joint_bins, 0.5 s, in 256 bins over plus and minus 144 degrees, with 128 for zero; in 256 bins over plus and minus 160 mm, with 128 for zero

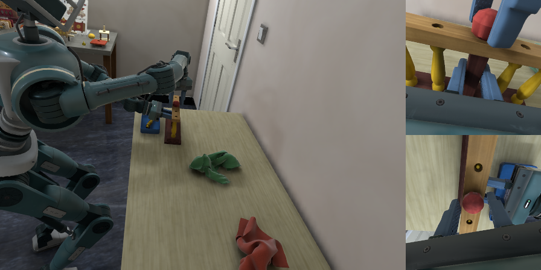R joints 101 5 -102 61 -75 85 148, 547 -4 152, 1 1 -100, -100 6 -1, 43. L joints 52 30 -83 106 -23 -50 -95, 550 -5 81, 89 -41 -19, -42 -91 0, 23. Torso joints 284. Base. Camera 31 -950 696, 50 67 -54, 85 -49 17

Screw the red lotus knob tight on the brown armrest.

126 128 131 128 125 130 72 100 128 128 128 128 128 128 128 0 128 128 128 128
